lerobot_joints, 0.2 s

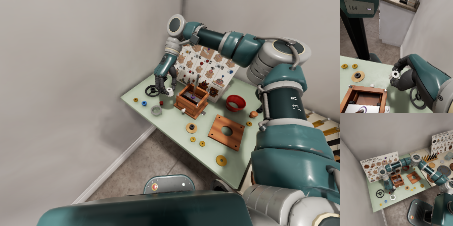R joints 95 26 -95 75 136 -95 -66, 480 -29 149, -29 -19 -94, -54 84 -1, 23, tips 15 28 124, 24 66 125, 6 68 126, -10 42 56, -22 42 51. Torso joints 564. Base. Camera 124 -7 512, 54 -4 -84, -7 -100 0
{"j1.pos": 95.4, "j2.pos": 26.1, "j3.pos": -94.7, "j4.pos": 74.7, "j5.pos": 135.9, "j6.pos": -95.2, "j7.pos": -65.7, "grip.pos": 24, "thumb_x.pos": 15.1, "thumb_y.pos": 28.4, "thumb_z.pos": 124.3, "index_x.pos": 24.3, "index_y.pos": 65.8, "index_z.pos": 125.5, "middle_x.pos": 5.7, "middle_y.pos": 67.7, "middle_z.pos": 125.6, "ring_x.pos": -10.3, "ring_y.pos": 41.9, "ring_z.pos": 56.2, "little_x.pos": -22.0, "little_y.pos": 42.1, "little_z.pos": 51.3, "t1.pos": 564.2, "forward.pos": 0.0, "left.pos": 0.0, "turn_left.pos": 0.0}

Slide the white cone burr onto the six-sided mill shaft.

{"j1.pos": 99.0, "j2.pos": 33.1, "j3.pos": -94.8, "j4.pos": 78.7, "j5.pos": 138.5, "j6.pos": -88.3, "j7.pos": -53.7, "grip.pos": 9, "thumb_x.pos": 15.9, "thumb_y.pos": 40.9, "thumb_z.pos": 121.1, "index_x.pos": 23.4, "index_y.pos": 60.0, "index_z.pos": 124.1, "middle_x.pos": 5.7, "middle_y.pos": 60.3, "middle_z.pos": 123.3, "ring_x.pos": -10.4, "ring_y.pos": 43.1, "ring_z.pos": 55.5, "little_x.pos": -21.5, "little_y.pos": 41.6, "little_z.pos": 52.0, "t1.pos": 565.4, "forward.pos": 0.0, "left.pos": 0.0, "turn_left.pos": 0.0}
